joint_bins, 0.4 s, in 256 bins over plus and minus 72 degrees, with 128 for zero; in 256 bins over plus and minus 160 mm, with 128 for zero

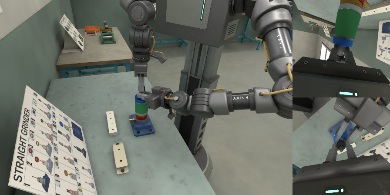R joints 109 -7 -124 112 -50 5 -106, 400 -6 216, 0 0 -100, 75 66 0, 28. L joints 51 39 -93 107 -10 12 46, 400 -1 179, -2 -97 -26, 100 -2 0, 22. Torso joints 860. Base. Camera 879 464 607, -61 -56 -55, -69 73 2

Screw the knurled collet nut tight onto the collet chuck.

123 131 135 127 118 126 215 42 128 128 128 128 128 128 128 0 128 128 128 128
